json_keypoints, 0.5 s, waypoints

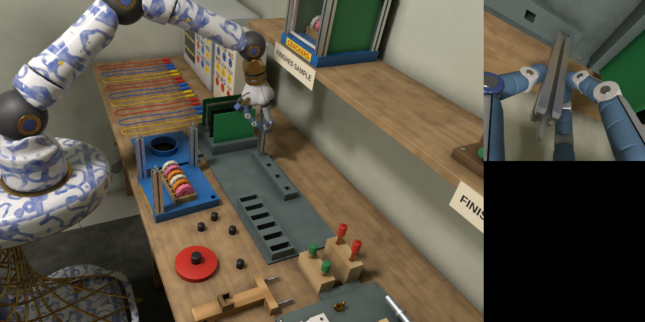R 676 19 124, 22 0 -97, -1 100 -1, 10, tips 0 -28 146, 5 2 147, -5 2 147. Base. Camera 168 -888 737, 36 72 -59, 91 -40 7
{"arm": {"points": [649.2, 19.5, 241.1, 676.3, 4.1, 124.3, 676.0, 34.0, 124.1], "thumb": [0.0, -28.3, 145.7], "index": [5.2, 1.6, 146.9], "middle": [-4.7, 1.7, 146.7]}, "base": [0.0, 0.0, 0.000]}

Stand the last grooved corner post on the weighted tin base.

{"arm": {"points": [600.2, -12.9, 271.3, 627.4, -35.4, 154.6, 627.0, 8.5, 154.3], "thumb": [0.0, -9.2, 137.6], "index": [-22.5, -13.3, 124.2], "middle": [23.2, -13.1, 123.8]}, "base": [0.3, 0.5, -0.001]}
